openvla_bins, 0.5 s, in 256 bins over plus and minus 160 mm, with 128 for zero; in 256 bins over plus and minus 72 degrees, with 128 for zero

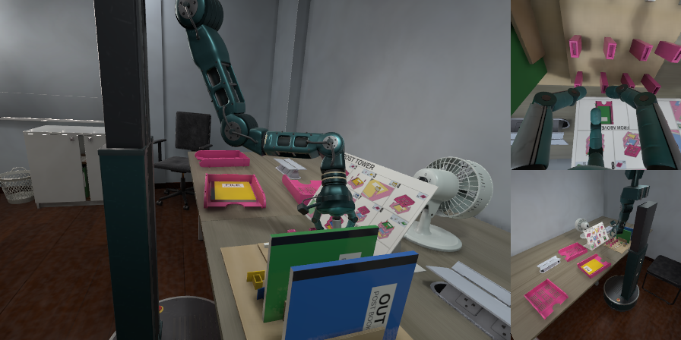R 213 182 699, 13 92 37, 17 -39 90, 36, tips 0 -26 153, 23 13 152, -23 13 152. Base. Camera 1211, 7 -96 -27

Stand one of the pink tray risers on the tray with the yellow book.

136 149 115 125 132 129 63 128 128 128 128 128 128 128 128 128 128 128 128
